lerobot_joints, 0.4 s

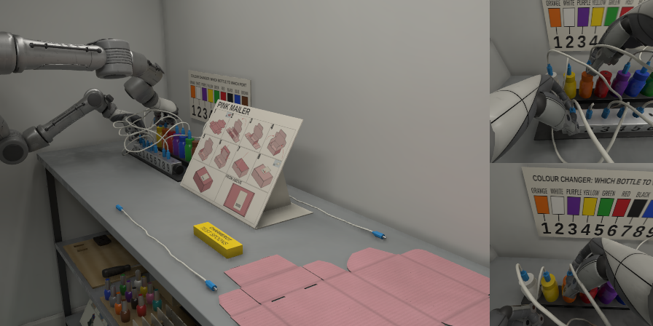R joints 87 11 -88 48 -123 40 -78, 779 182 974, 14 51 -85, 96 -26 1, 0, tips 18 40 122, 19 62 123, 7 48 68, -11 46 61. L joints 21 13 -2 103 23 -75 40, 689 229 914, 13 -52 -84, -97 -26 1, 0, tips 18 -40 122, 19 -63 123, 7 -48 68, -11 -46 61. Torso joints 790. Base. Camera -10 -1559 1361, 53 80 -28, 83 -56 -1
{"right_j1.pos": 86.9, "right_j2.pos": 10.9, "right_j3.pos": -87.9, "right_j4.pos": 48.4, "right_j5.pos": -123.2, "right_j6.pos": 40.3, "right_j7.pos": -77.9, "right_grip.pos": 0, "right_thumb_x.pos": 17.9, "right_thumb_y.pos": 40.0, "right_thumb_z.pos": 122.1, "right_index_x.pos": 19.3, "right_index_y.pos": 62.3, "right_index_z.pos": 123.1, "right_middle_x.pos": 7.3, "right_middle_y.pos": 48.2, "right_middle_z.pos": 68.4, "right_ring_x.pos": -10.8, "right_ring_y.pos": 46.1, "right_ring_z.pos": 60.9, "left_j1.pos": 20.6, "left_j2.pos": 13.0, "left_j3.pos": -2.3, "left_j4.pos": 102.9, "left_j5.pos": 22.9, "left_j6.pos": -74.6, "left_j7.pos": 39.9, "left_grip.pos": 0, "left_thumb_x.pos": 18.0, "left_thumb_y.pos": -40.3, "left_thumb_z.pos": 121.9, "left_index_x.pos": 19.2, "left_index_y.pos": -62.7, "left_index_z.pos": 122.8, "left_middle_x.pos": 7.1, "left_middle_y.pos": -48.4, "left_middle_z.pos": 68.5, "left_ring_x.pos": -10.8, "left_ring_y.pos": -46.0, "left_ring_z.pos": 60.9, "t1.pos": 789.7, "forward.pos": 0.0, "left.pos": 0.0, "turn_left.pos": 0.0}

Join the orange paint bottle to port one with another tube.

{"right_j1.pos": 86.2, "right_j2.pos": 10.1, "right_j3.pos": -88.0, "right_j4.pos": 46.8, "right_j5.pos": -123.0, "right_j6.pos": 39.6, "right_j7.pos": -78.8, "right_grip.pos": 0, "right_thumb_x.pos": 21.9, "right_thumb_y.pos": 70.8, "right_thumb_z.pos": 105.2, "right_index_x.pos": 25.3, "right_index_y.pos": 34.3, "right_index_z.pos": 103.1, "right_middle_x.pos": 7.3, "right_middle_y.pos": 48.2, "right_middle_z.pos": 67.4, "right_ring_x.pos": -10.8, "right_ring_y.pos": 47.0, "right_ring_z.pos": 60.0, "left_j1.pos": 20.4, "left_j2.pos": 12.8, "left_j3.pos": -2.5, "left_j4.pos": 101.9, "left_j5.pos": 22.8, "left_j6.pos": -73.7, "left_j7.pos": 39.5, "left_grip.pos": 0, "left_thumb_x.pos": 22.0, "left_thumb_y.pos": -71.1, "left_thumb_z.pos": 105.1, "left_index_x.pos": 25.0, "left_index_y.pos": -34.9, "left_index_z.pos": 104.0, "left_middle_x.pos": 7.1, "left_middle_y.pos": -48.4, "left_middle_z.pos": 67.5, "left_ring_x.pos": -10.8, "left_ring_y.pos": -47.0, "left_ring_z.pos": 59.9, "t1.pos": 789.2, "forward.pos": 0.0, "left.pos": 0.1, "turn_left.pos": 0.0}
